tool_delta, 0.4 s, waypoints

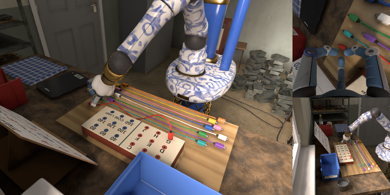R -202 461 647, -50 80 34, 66 60 -45, 17, tips 0 -16 133, 14 8 132, -14 8 133. Base. Camera 521, 2 58 82, 100 -3 0

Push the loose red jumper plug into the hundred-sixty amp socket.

R499511533500500500501i500500500m500500500 B500500500
